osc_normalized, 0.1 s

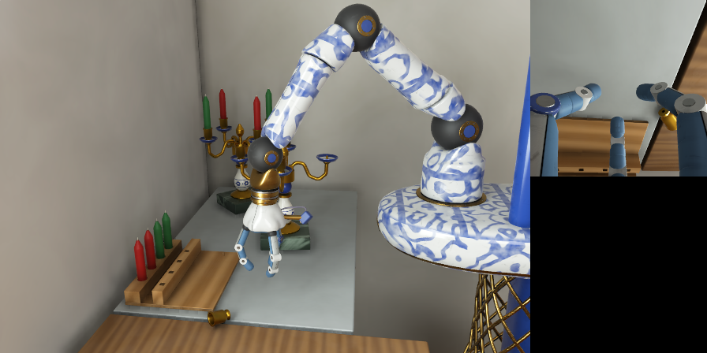R 476 233 878, 3 5 -100, 38 92 6, 45, tips 0 -31 147, 26 16 146, -27 14 147. Base. Camera 258 1178 1395, 21 -93 -30, -98 -21 -3

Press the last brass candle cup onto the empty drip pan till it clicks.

[0.023, 0.033, 0.005, 0.017, 0.001, -0.269, 0.37, 0.000, 0.000, 0.000, 0.000, 0.000, 0.000, 0.000, 0.000, 0.000, 0.000, 0.000, 0.000]
